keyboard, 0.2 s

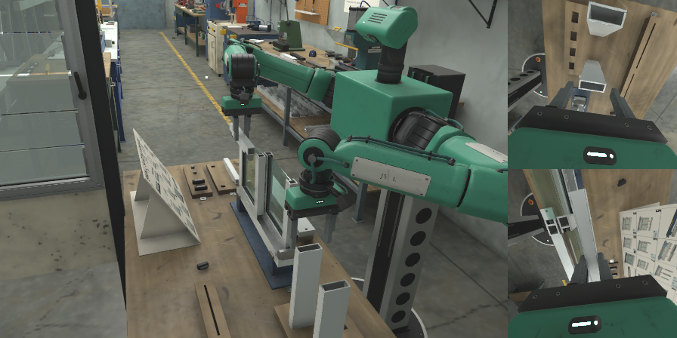R -28 433 1114, 0 100 1, -96 0 -29, 21. L 132 498 684, 0 100 0, -96 0 -30, 72. Base. Camera 1577, 1 44 90, 100 -2 0

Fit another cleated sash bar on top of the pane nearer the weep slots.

R> d26 r10 s38 x10
